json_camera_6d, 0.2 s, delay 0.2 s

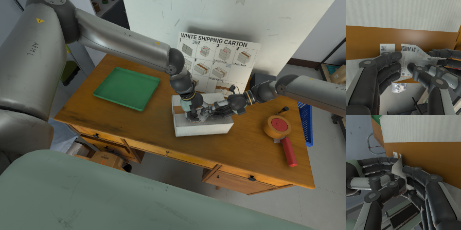R 175 -13 680, -84 35 41, 54 42 73, 0, tips 0 -5 143, 23 7 147, 0 10 148, -23 -3 143. L 116 -5 688, 38 48 79, 92 -27 -28, 10, tips 0 17 145, 23 -12 145, 0 -11 145, -23 -12 145. Base. Head 15 57. Camera 700, 0 -54 -84
{"right": {"position": [0.175, -0.013, 0.680], "rotation": [-0.084, -0.839, 0.538, 0.535, 0.417, 0.734], "gripper": 0.000, "thumb": [0.000, -0.005, 0.143], "index": [0.023, 0.007, 0.147], "middle": [0.000, 0.010, 0.148], "ring": [-0.023, -0.003, 0.143]}, "left": {"position": [0.116, -0.005, 0.688], "rotation": [-0.074, -0.837, 0.542, 0.921, -0.266, -0.284], "gripper": 0.010, "thumb": [0.000, 0.017, 0.145], "index": [0.023, -0.012, 0.145], "middle": [0.000, -0.011, 0.145], "ring": [-0.023, -0.012, 0.145]}, "base": [0.000, 0.000, 0.000], "head": [0.268, 0.999]}

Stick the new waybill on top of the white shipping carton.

{"right": {"position": [0.175, -0.013, 0.680], "rotation": [-0.085, -0.838, 0.538, 0.534, 0.418, 0.735], "gripper": 0.023, "thumb": [0.000, -0.018, 0.145], "index": [0.023, 0.021, 0.146], "middle": [0.000, 0.022, 0.146], "ring": [-0.023, 0.015, 0.146]}, "left": {"position": [0.116, -0.002, 0.692], "rotation": [-0.074, -0.836, 0.544, 0.922, -0.266, -0.282], "gripper": 0.017, "thumb": [0.000, 0.017, 0.145], "index": [0.023, -0.019, 0.148], "middle": [0.000, -0.018, 0.148], "ring": [-0.023, -0.018, 0.148]}, "base": [0.000, 0.000, 0.000], "head": [0.266, 0.998]}
